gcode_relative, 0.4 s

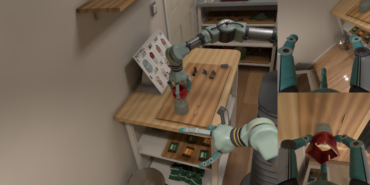R 596 18 145, 0 0 -100, -96 29 0, 66, tips 0 -42 146, 34 20 146, -36 20 146. L 362 433 282, 84 -13 -52, -21 -97 -9, 142, tips 0 82 147, 71 -41 147, -71 -41 147. Base. Camera 147 1038 986, 46 -67 -58, -87 -45 -18

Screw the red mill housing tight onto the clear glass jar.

T1 G91 G1 X-0.2 Y0.2 Z-6.9 A-0.2 B-0.6 C-0.1 S51.0
